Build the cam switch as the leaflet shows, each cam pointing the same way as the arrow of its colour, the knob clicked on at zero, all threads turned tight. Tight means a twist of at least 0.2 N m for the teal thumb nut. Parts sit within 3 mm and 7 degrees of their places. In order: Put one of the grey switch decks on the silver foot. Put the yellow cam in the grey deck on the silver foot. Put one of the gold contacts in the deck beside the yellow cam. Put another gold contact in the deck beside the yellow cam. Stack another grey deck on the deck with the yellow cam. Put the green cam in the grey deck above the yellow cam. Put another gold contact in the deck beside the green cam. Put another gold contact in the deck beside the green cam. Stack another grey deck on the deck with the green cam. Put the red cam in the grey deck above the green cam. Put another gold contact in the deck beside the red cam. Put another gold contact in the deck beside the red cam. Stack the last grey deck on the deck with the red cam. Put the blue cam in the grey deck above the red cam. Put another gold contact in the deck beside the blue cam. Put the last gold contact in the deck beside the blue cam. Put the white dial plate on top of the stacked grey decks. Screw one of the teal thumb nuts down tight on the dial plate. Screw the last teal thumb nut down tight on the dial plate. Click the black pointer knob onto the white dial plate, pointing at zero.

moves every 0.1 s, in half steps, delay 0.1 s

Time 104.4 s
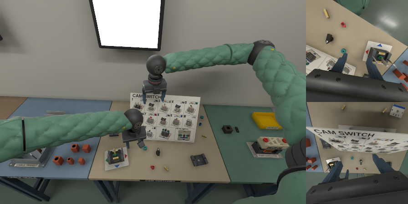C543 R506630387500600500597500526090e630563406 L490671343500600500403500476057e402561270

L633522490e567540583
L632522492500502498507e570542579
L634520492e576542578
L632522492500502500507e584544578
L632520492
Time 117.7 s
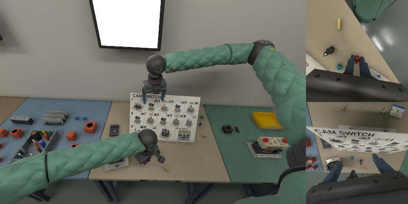C543 R506630387500600500597500526090e630563406 L495683330500600500413500451016e397586259

L430438513500594500500e476420479
L432440513500592500500e480430478
L430444513500594500500e481438474
L430456513500594500500e485452475
L432468513500592500500e486460477
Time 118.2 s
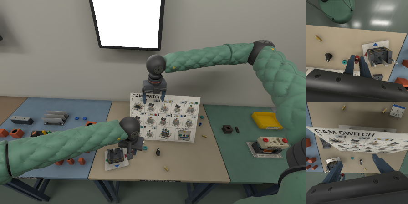C543 R506630387500600500597500526090e630563406 L477668334500600500405500532016e391567252

L430482513500594500500e488472479
L433494511500592500500e490484480
L438494512502582500500
L449500508500572500500
L464506505500550502500
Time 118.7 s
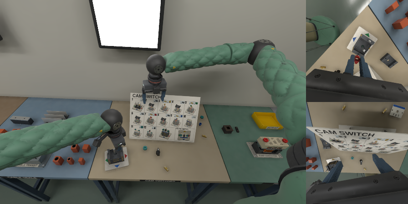C543 R506630387500600500597500526090e630563406 L460666338500600500456500590016e388561245

L477512502500530500500
L490514500502516500500
L498510498
L503506496
L501502496
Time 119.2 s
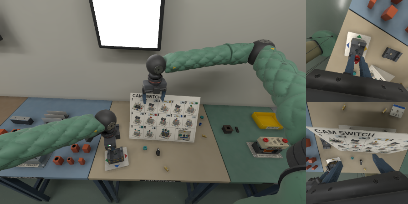C543 R506630387500600500597500526090e630563406 L456669339500600500475500597016e387563245

hold
hold
hold
L501504496
L501510496
L500514498
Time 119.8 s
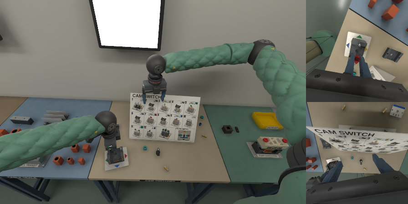C543 R506630387500600500597500526090e630563406 L456670338500600500475500597016e387564245

L500514498
L500524498
L501536496
L501548496e509536516
L501552496e511536518
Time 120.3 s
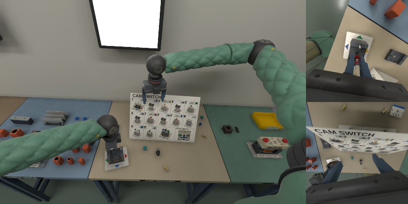C543 R506630387500600500597500526090e630563406 L456679339500600500475500597016e388569246

L500540498e509530516
L501522496e507520514
Le505514507
L501498496
hold
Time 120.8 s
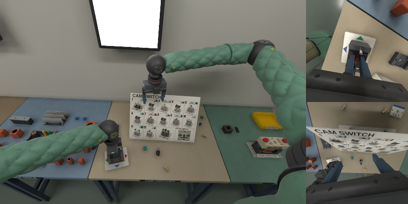C543 R506630387500600500597500526090e630563406 L456684339500600500475500597016e389572247

hold
L500498498500498500510
L500498498500498500506
L500498498500500500500
hold
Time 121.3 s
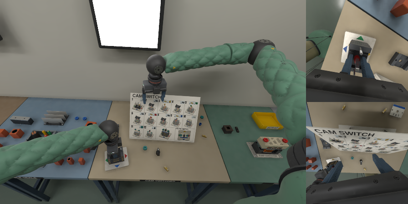C543 R506630387500600500597500526090e630563406 L456685339500600500475500597022e389572248

L499496496
L499486496
L501472496
L500450498
L500436498
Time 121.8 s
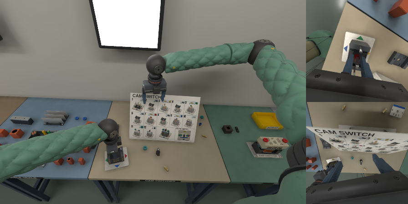C543 R506630387500600500597500526090e630563406 L456680339500600500475500597022e388569246

L503436496e500466502
L507452495
L526468491500494500500
L549478487500490500505
L581486481498484500500
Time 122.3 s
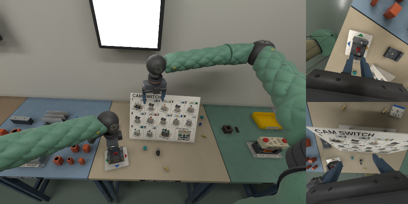C543 R506630387500600500597500526090e631564406 L461669338500600500471500596025e388563247

L604488480500480500505
L614500478500478500500
L622512473500478500504e539530569
L622528473500478500500e543538572
L615538476500478500503
